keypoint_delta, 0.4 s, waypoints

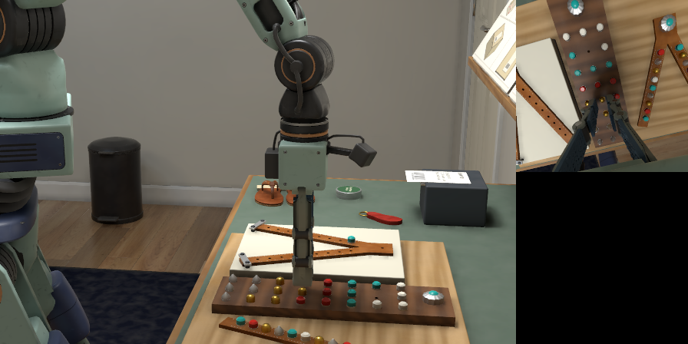R 63 431 1056, 1 100 -1, -12 -1 -99, 20. Base. Camera 498, 0 27 96, 100 0 0

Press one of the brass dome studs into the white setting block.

R500516500500500500500500500 B500500500
